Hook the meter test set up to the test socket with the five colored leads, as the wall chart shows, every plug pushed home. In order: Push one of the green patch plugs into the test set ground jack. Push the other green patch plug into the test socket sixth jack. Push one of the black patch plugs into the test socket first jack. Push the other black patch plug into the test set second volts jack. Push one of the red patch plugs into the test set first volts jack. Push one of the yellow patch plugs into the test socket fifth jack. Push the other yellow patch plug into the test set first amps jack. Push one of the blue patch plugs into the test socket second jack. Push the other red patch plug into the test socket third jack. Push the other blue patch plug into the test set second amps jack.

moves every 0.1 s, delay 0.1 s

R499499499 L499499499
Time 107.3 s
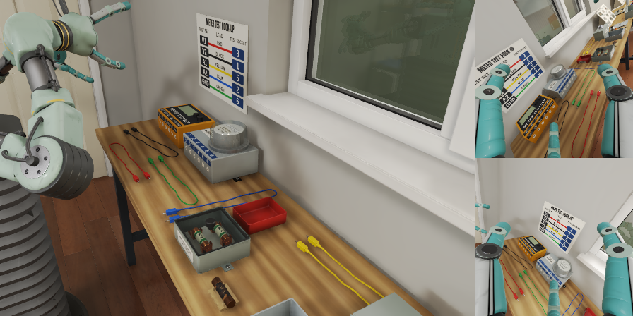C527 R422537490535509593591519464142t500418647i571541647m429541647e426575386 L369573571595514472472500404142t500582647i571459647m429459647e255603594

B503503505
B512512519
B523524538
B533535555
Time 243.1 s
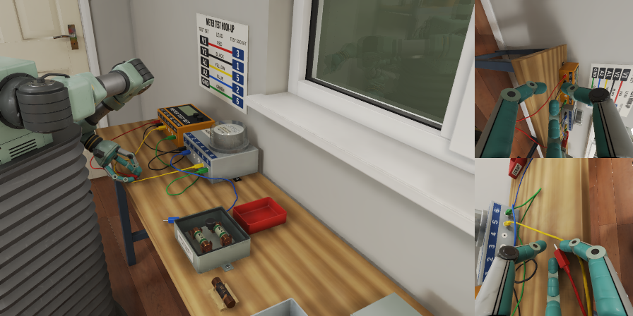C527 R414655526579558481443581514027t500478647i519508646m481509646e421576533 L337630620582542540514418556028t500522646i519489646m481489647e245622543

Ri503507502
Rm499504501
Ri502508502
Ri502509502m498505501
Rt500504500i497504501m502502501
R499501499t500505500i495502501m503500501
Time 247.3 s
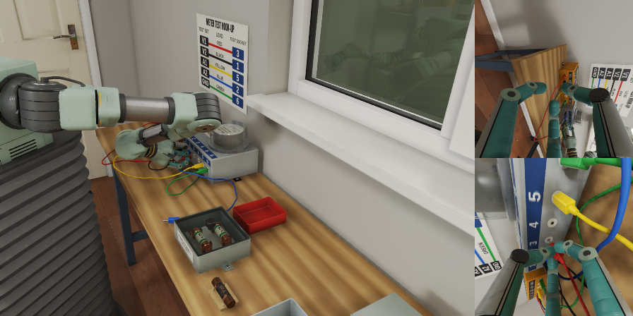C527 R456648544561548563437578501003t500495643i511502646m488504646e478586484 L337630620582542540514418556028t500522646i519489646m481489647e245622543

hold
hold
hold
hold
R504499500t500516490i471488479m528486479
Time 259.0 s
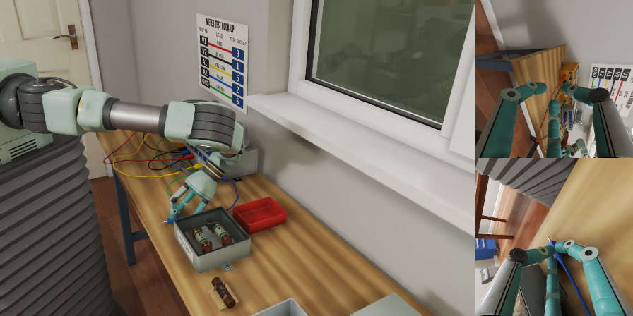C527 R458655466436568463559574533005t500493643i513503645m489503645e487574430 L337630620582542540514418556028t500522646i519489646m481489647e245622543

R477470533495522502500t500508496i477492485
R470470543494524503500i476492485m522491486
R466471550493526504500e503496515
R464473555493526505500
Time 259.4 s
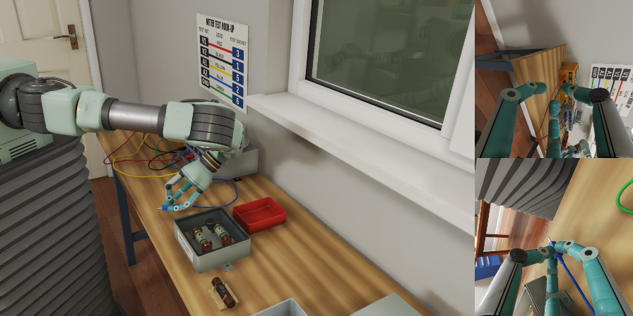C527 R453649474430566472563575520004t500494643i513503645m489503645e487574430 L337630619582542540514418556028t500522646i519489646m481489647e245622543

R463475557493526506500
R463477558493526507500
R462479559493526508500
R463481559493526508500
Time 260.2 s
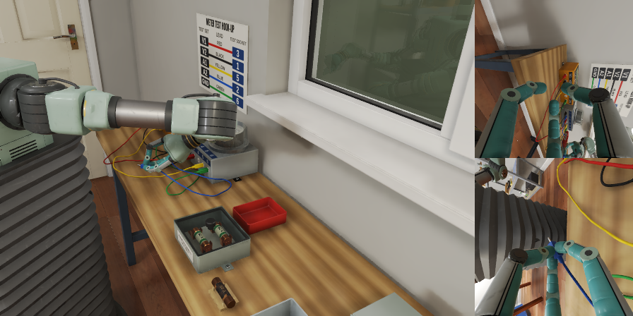C527 R430636511415553506550583475004t500494643i512503645m489503645e488575445 L337630620582542540514418556028t500522646i519489646m481489647e245622543

R471489554496526509500e499507521
R473491552497527509500t500506497i474493484m523492486e498508521
R475492551497527509500
R477494549498527509500
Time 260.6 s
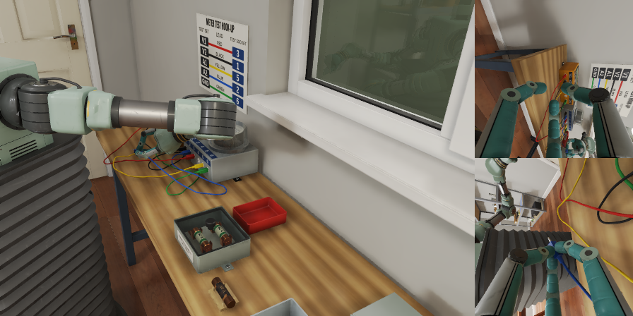C527 R422633526415546524536585462004t500494643i512503645m489503645e488577449 L337630620582542540514418556028t500522646i519489646m481489647e245622543

R479496547498527508500i474494484
R481497545499527507500
R484498542499527507500
R486499540499528506500t500505497i473494483
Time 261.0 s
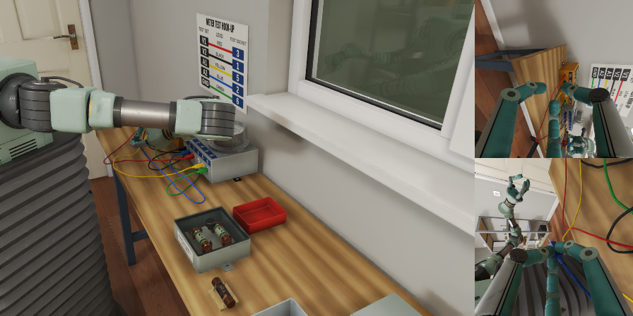C527 R416631541420540545517586452004t500494643i512503645m489504645e487580454 L337630620582542540514418556028t500522646i519489646m481489647e245622543

R488500538500528505500m524493485
R489502537500528504500
R491503535500528504500t500505498
R492503533499527503500i474495484
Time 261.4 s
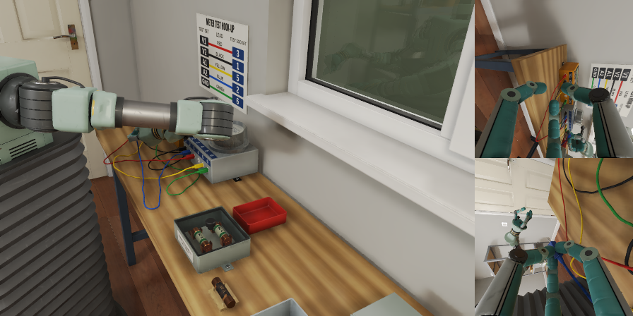C527 R412632555435536567496586449004t500494643i512503645m489504645e486583463 L337630620582542540514418556028t500522646i519489646m481489647e245622543

R494504532499527503500
R496504531499528502500
R497505530499528502500t500504498e485517537
R498506528498528501500i473495483
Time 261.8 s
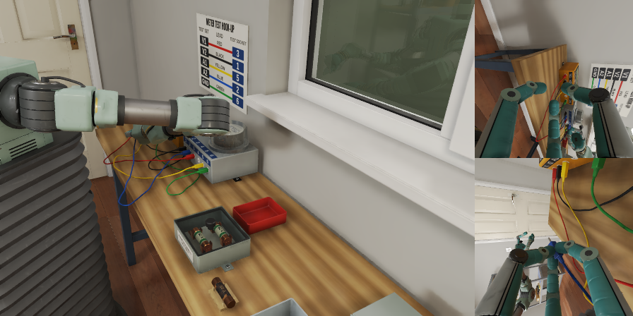C527 R411633565452535580481585451004t500494643i512504646m489504645e484583470 L337630620582542540514418556028t500522646i519489646m481489647e245622543

R498506527498528501500
R499507526498528500500
R500507526498528500500
R501508525497528500500
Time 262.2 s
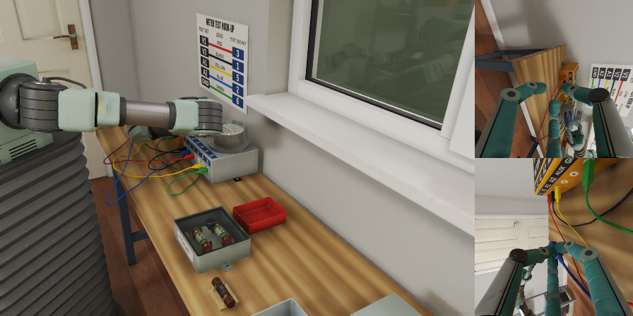C527 R411635575479537591465583458004t500494643i512504646m489504645e477591484 L337630620582542540514418556028t500522646i519489646m481489647e245622543

R502508525497528501500t500503499
R502508524497528501500
R502508523496527501500
R503508523496527501500i472495482
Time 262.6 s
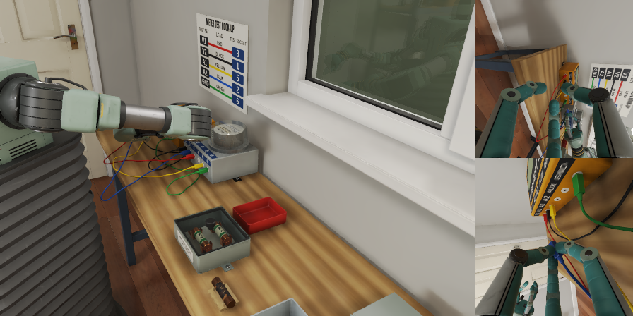C527 R412638582501539592455582465004t500493644i512504646m489504645e470598492 L337630620582542540514418556028t500522646i519489646m481489647e245622543

R504508522496527501500
R504509522496527501500
R505509522496528502500
R506509522496528502500t500502499e454521529
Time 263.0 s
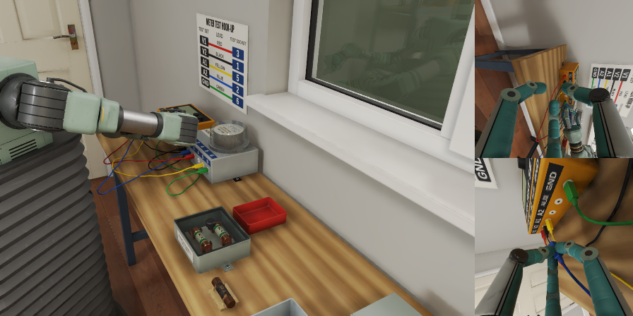C527 R414641589525543587445580476004t500494644i512504645m489504645e459606502 L337630620582542540514418556028t500522646i519489646m481489647e245622543

R506509521496528502500
R507510521496527503500
R508510520497527503500
R509510517498524503500
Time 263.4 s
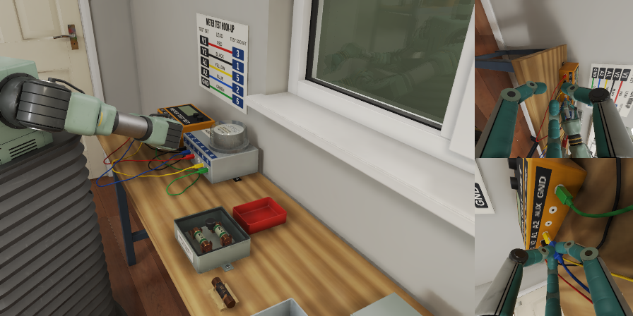C527 R416644596549548573438578491005t500493644i512504645m489504645e442613511 L337630620582542540514418556028t500522646i519489646m481489647e245622543

R510508513499520502500
R507506508500514501500
hold
R502500501t500501499
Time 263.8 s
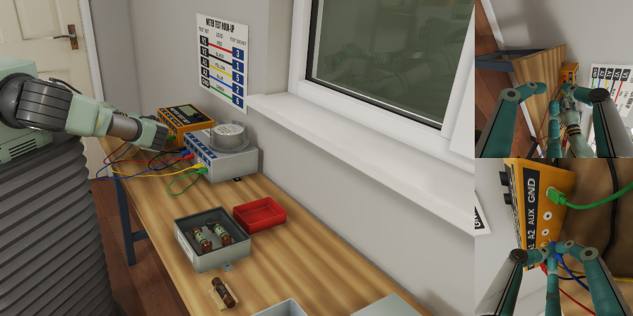C527 R419647600562550561435576502005t500493644i512504645m489504645e433616515 L337630620582542540514418556028t500522646i519489646m481489647e245622543

R501499499500501500500
R501498499
Rm525493484
R501498499500499500500t500502499i470494479m527492482
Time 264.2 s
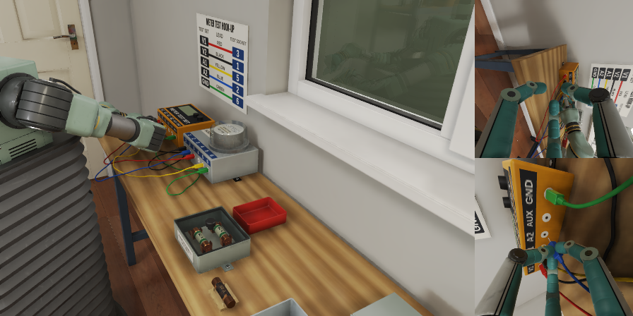C527 R420648600563550560436576503005t500493643i512504645m489504645e433616515 L337630620582542540514418556028t500522646i519489646m481489647e245622543

R502498498501495498500
R504498498503490496500t500503499
R507499499503490496500
R509498501
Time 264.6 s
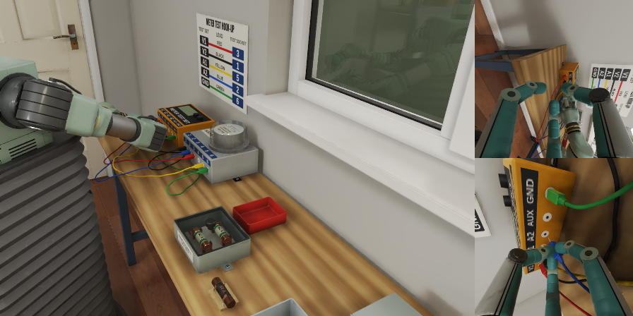C527 R420647600561548563437578501005t500493643i512504645m489504645e436615514 L337630620582542540514418556028t500522646i519489646m481489647e245622543

R510499502
R509499504
R508500505m527493482
R506500505
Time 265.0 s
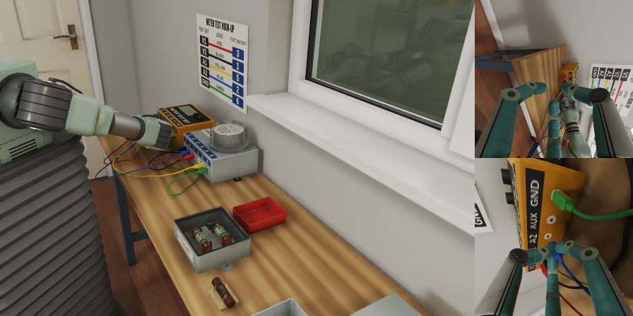C527 R422647601558546567438579499004t500493643i512504645m489504645e439613513 L337630620582542540514418556028t500522646i519489646m481489647e245622543

R505500503
R505498501
R505498500
hold
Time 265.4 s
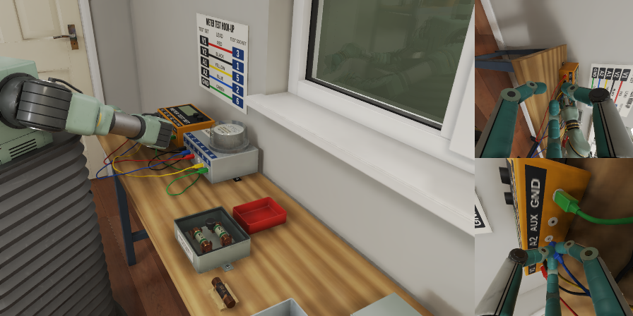C527 R424648603558546567438579499004t500493643i512504645m489504645e439612514 L337630620582542540514418556028t500522646i519489646m481489647e245622543

hold
hold
R505497500
R507496500
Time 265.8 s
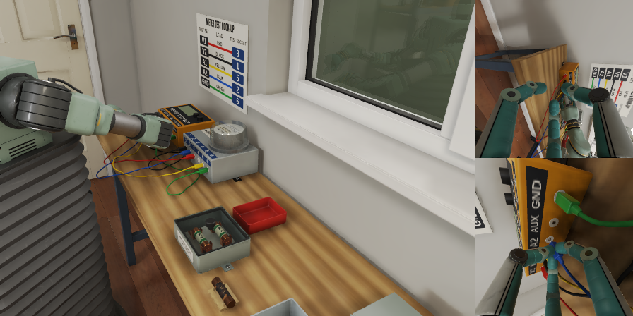C527 R424648603558547567438578499004t500493643i512504645m489504645e439612514 L336630620582542540514418556028t500522646i519489646m481489647e245622543

R509496501
R509497502i470493479
R510497502
R511498503
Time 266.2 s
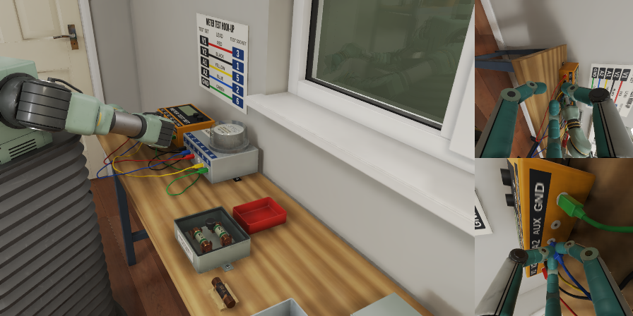C527 R425647603558547567438578499004t500494643i512504645m489504645e440612514 L336630620582542540514418556028t500522646i519489646m481489647e245622543

R512498504m527493482
R513498505t500501500
hold
Rm527493483
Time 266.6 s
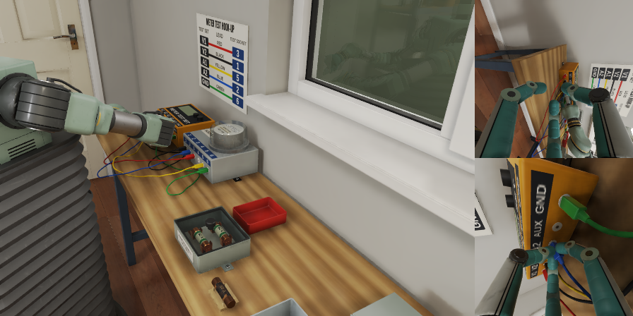C527 R427647604557547567438578499004t500494643i512505645m489504645e441611514 L336630620582542540514418556028t500522646i519489646m481489647e245622543

hold
Rm527493483
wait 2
R504498500i484494491m514495493
R500498498i499500500m501500500
R499498498t500498500i501501500m499501500
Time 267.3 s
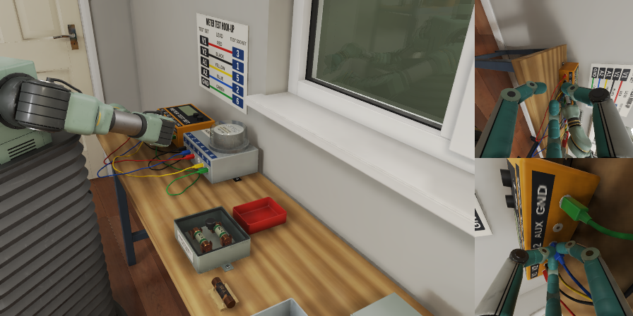C527 R427647604558547567438578499004t500495643i513505645m489505645e441611514 L336630620582542540514418556028t500522646i519489646m481489647e245622543

R498497497t500496500i502501500m498501500
R492487493500500499500t500495500i502501499m498502499e498497503
R485474489t500489502i506504500m493505500
R477458487501500499500t500480503i514509501m486510501
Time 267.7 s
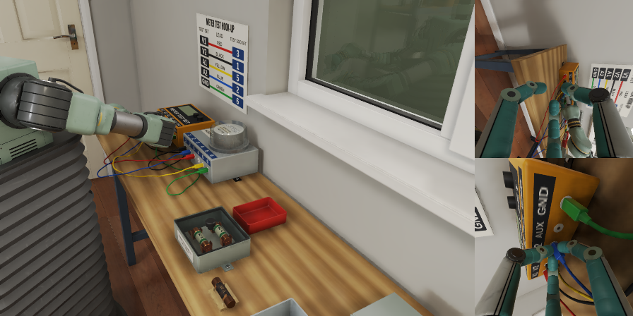C527 R426645603558546567439579499015t500488643i517508646m485507645e441611514 L337630620582542540514418556028t500522646i519489646m481489647e245622543

R472447486502500499500t500480503i516511501m486509502
R469442484502500498500t500486502i509507501
R468441482i503503500m495503500
R469450481500500500500t500497500
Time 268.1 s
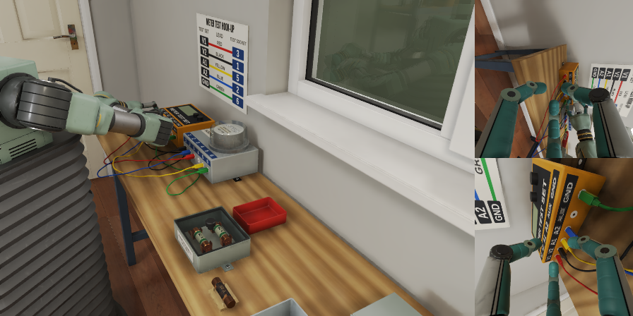C527 R418632599559545567439579500049t500468647i530517647m472516647e439611515 L337630620582542540514418556028t500522646i519489646m481489647e245622543

R470461482499500501500m499501500e474509508
R479476486e479507506
R487486491499500501500e487503505
hold
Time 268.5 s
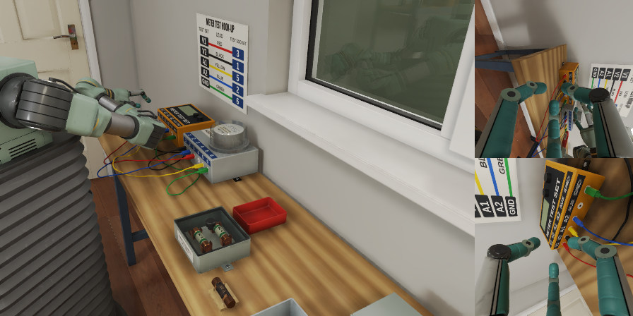C527 R410620595558546567439579499051t500467646i529517647m471517647e432613517 L337630620582542540514418556028t500522646i519489646m481489647e245622543

hold
hold
hold
hold
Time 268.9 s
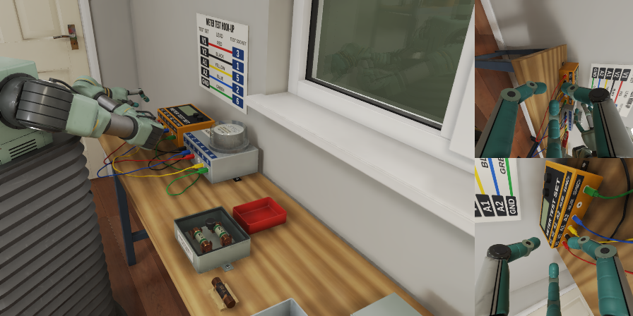C527 R409620594558546567438579499051t500467646i529517647m471517647e430614518 L337630620582542540514418556028t500522646i519489646m481489647e245622543

hold
hold
hold
hold
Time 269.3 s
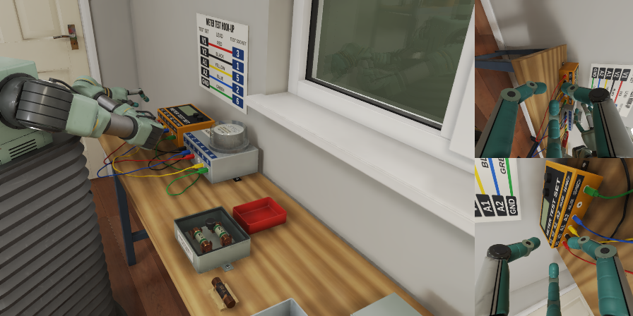C527 R409620594558546567438579499051t500467646i529517647m471517647e430614518 L337630620582542540514418556028t500522646i519489646m481489647e245622543

hold
hold
hold
hold
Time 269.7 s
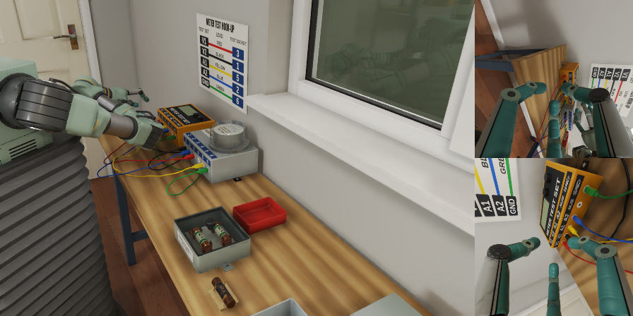C527 R409620594558546567438579499051t500467646i529517647m471517647e430614518 L337630620582542540514418556028t500522646i519489646m481489647e245622543

done
